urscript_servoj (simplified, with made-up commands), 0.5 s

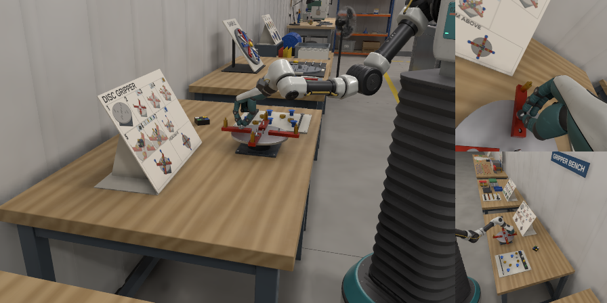R joints 38 2 58 -35 -71 62, 624 -344 912, 9 -8 -99, 53 -84 11, 3, tips 15 39 123, 23 58 125, 6 57 124, -10 41 61, -21 40 56. Torso joints 412. Base. Camera 1262 847 1327, -41 -84 -36, -90 43 1
servoj([0.6608, 0.0314, 1.0110, -0.6111, -1.2333, 1.0794])
rq_move(248)
set_thumb([0.015, 0.039, 0.123])
set_index([0.023, 0.058, 0.125])
set_middle([0.006, 0.057, 0.124])
set_ring([-0.010, 0.041, 0.061])
set_little([-0.021, 0.040, 0.056])
set_torso([0.412])
set_base([0.000, 0.000, 0.0000])

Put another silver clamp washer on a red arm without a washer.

servoj([0.5661, 0.1480, 1.3409, -0.3681, -1.3450, 0.7713])
rq_move(213)
set_thumb([0.015, 0.031, 0.124])
set_index([0.024, 0.062, 0.125])
set_middle([0.007, 0.062, 0.125])
set_ring([-0.010, 0.040, 0.066])
set_little([-0.022, 0.040, 0.059])
set_base([0.000, 0.000, -0.0003])
